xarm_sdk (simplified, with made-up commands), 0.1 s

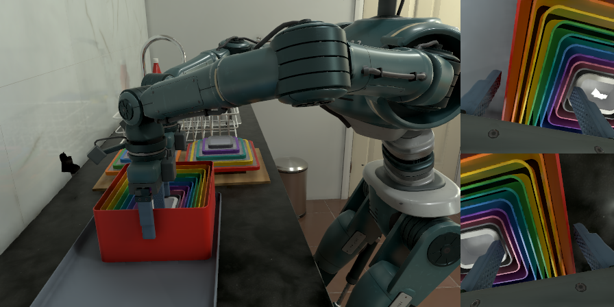R 520 77 77, 0 0 -100, -4 -100 0, 88. L 525 246 77, 0 0 -100, -4 -100 0, 87. Base. Camera 394 864 415, -2 -94 -33, -100 3 -3
right.set_servo_cartesian([519.8, 76.9, 76.9, -179.9, 0.1, -2.2])
right.set_gripper_position(679)
left.set_servo_cartesian([524.5, 246.0, 77.5, -179.9, 0.0, -2.2])
left.set_gripper_position(676)
base.move(0.0, 0.0, 0.0)

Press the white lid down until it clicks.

right.set_servo_cartesian([520.1, 80.4, 72.4, -180.2, -0.2, -1.7])
right.set_gripper_position(686)
left.set_servo_cartesian([524.3, 241.2, 72.7, -179.9, 0.4, -1.8])
base.move(0.0, -0.3, 0.0)
